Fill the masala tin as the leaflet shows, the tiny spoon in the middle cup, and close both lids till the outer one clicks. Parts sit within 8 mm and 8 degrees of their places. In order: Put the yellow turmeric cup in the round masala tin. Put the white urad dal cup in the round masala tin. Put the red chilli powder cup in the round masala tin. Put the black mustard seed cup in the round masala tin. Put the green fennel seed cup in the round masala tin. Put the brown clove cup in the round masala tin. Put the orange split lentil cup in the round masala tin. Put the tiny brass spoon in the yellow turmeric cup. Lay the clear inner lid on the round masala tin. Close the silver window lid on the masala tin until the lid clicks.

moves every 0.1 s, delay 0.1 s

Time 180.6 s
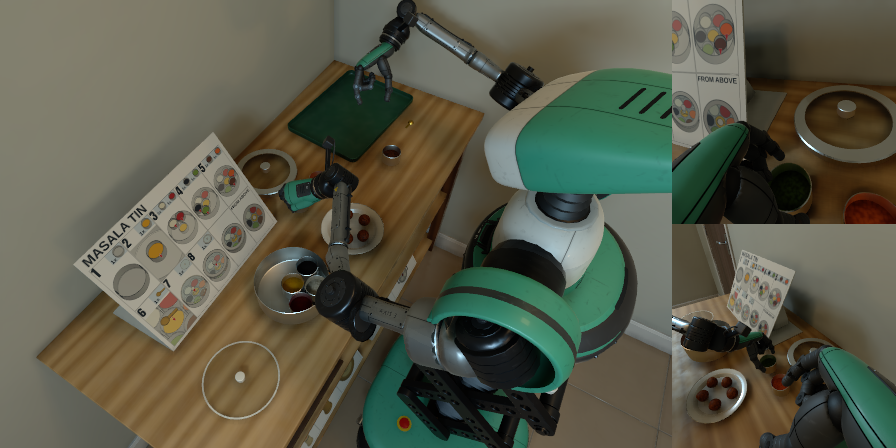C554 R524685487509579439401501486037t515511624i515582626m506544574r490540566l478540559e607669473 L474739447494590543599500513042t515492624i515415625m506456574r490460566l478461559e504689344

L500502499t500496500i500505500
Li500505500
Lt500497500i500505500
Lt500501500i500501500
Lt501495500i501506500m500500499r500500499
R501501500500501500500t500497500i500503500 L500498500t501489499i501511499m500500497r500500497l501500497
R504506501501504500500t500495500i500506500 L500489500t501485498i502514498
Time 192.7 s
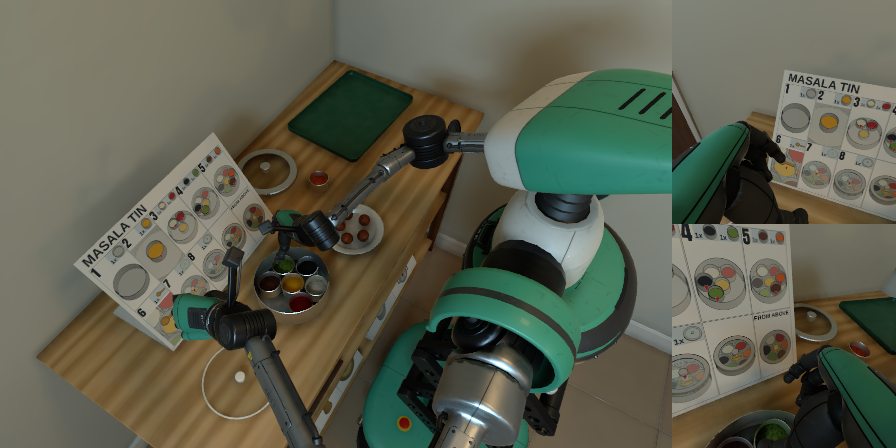C554 R464719400461592492479500598046t515505624i515588626m506544573r490541564l478540558e551674436 L439686346496579562600500507037t515489624i514418625m506456574r490460566l479461560e514643247

R516501549501497497500r500500502
R517501549501497496500r500499501
R516501550501497496500r500499501
R516502550501497496500
R516502550501497496500
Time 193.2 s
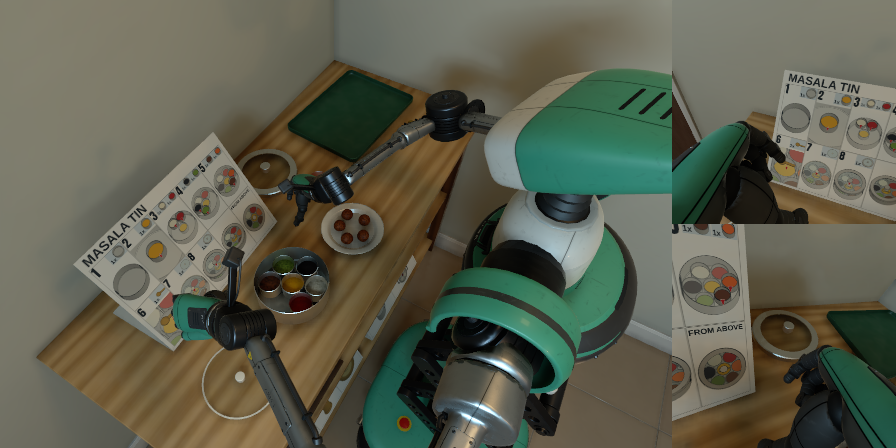C554 R473720427467594491474500596046t515505624i515588626m506544574r490540566l479539559e566673455 L439686345496579562600500507037t515489624i514418625m506456574r490460566l479461560e514643247

R516501549501497497500
R517501549501497497500
R517503549501496496500e529491518
R515508547501496496500e526492515
R513513543501496496500e523495511
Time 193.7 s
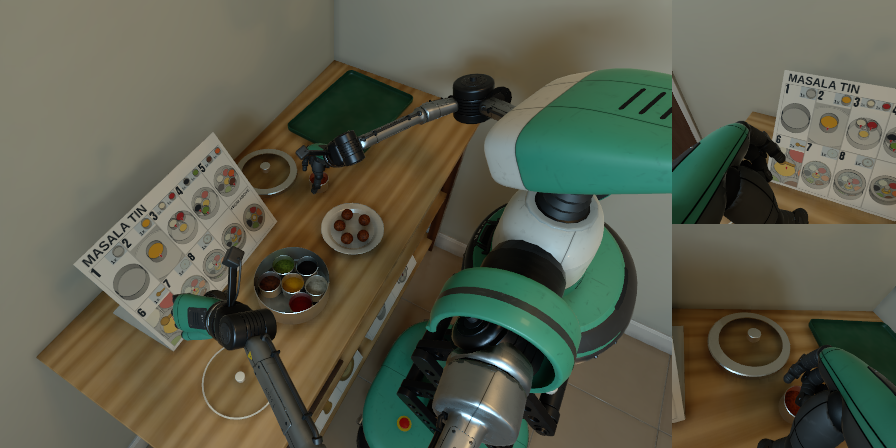C554 R483721453474596491467500595046t515505624i515588626m506544574r490540566l479539559e582670467 L439686345496579562600500507037t515489624i514418625m506456574r490460566l479461560e514643247

R510518528501497497500
R505517514501498498500
R502512504
hold
hold
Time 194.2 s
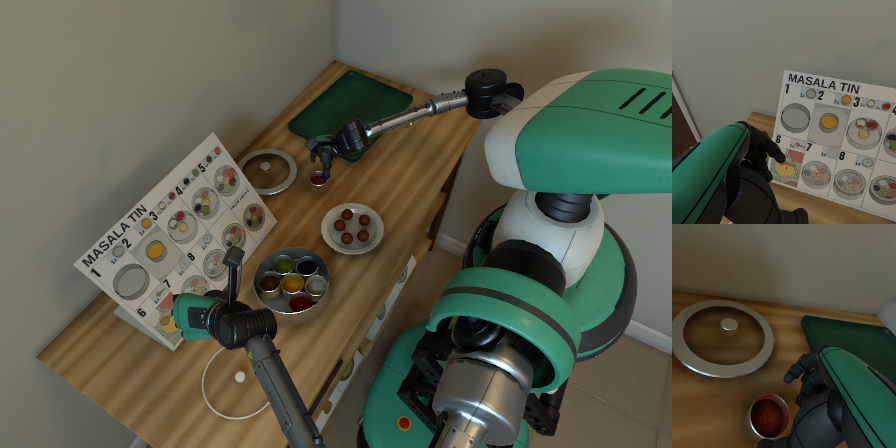C554 R487729466479597491463501593046t515505624i515588626m506544574r490540566l479539559e589670470 L439686346496579561600500507037t515489624i514418625m506456574r490460566l479461560e514643247

hold
R498506500501500500500
R497513500
R497518500
R498519500t500503500i500498500
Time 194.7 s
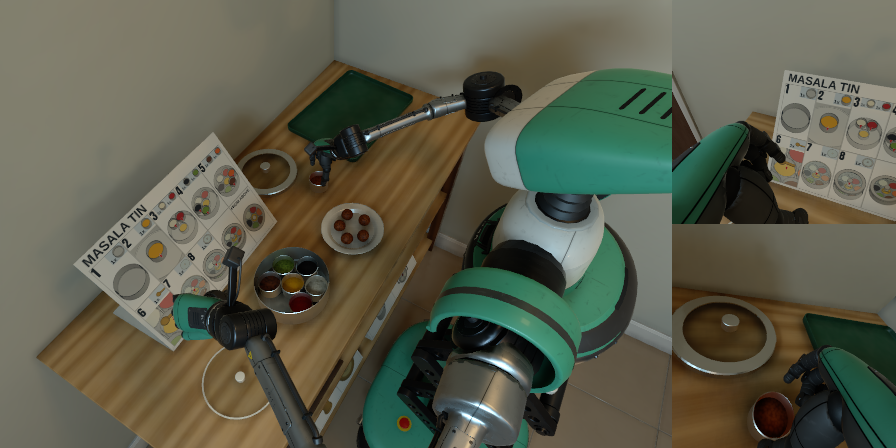C554 R486732466479597492463500593046t515505624i515588626m506544574r490540566l479539559e588671469 L439686346496579561600500507037t515489624i514418625m506456574r490460566l479461560e514643247

R500518500t500505500i500496500
R500514500
Rt500504500i500496500
R500502499t500504500i500496500
R500500500t500504500i500496500
